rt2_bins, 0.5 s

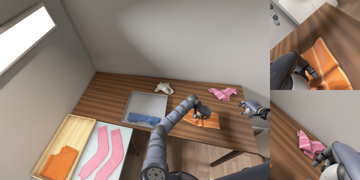R 607 -264 114, 19 14 -97, 97 15 21, 17, tips 15 25 124, 15 69 126, 7 44 75, -10 40 66, -22 39 60. L 561 -49 15, 1 1 -100, 2 100 1, 11, tips 15 -28 125, 15 -64 125, 6 -44 74, -10 -40 66, -21 -39 60. Base. Camera 54 213 972, 58 24 -78, 21 -97 -14

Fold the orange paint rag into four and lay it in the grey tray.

0 128 128 128 128 128 128 210 128 128 128 128 128 128 128 128 128 128 128 128 128 128 128 128 128 128 128 128 128 255 129 116 124 130 140 124 128 128 123 128 128 124 129 128 124 128 128 128
